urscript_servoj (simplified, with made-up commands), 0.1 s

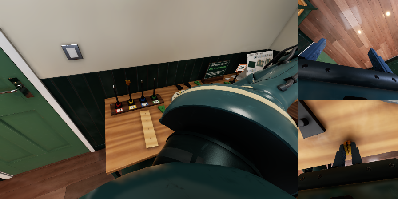R joints 58 123 -115 120 -102 35 34, 90 -524 31, 1 0 -100, -58 -81 0, 15. L joints -30 79 55 122 94 -115 32, 291 438 285, 0 0 -100, -12 99 0, 110. Torso joints 434. Base. Head -53 40. Camera 80 -68 571, 46 -61 -64, -80 -60 0
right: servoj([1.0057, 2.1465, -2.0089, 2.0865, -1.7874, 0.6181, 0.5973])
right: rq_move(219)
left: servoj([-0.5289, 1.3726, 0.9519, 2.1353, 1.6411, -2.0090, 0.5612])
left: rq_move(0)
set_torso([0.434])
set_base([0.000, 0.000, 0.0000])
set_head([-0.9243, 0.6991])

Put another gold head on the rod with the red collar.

right: servoj([0.9870, 2.1950, -1.9576, 2.1226, -1.7522, 0.6500, 0.5651])
right: rq_move(254)
left: servoj([-0.5289, 1.3693, 0.9529, 2.1346, 1.6392, -2.0103, 0.5578])
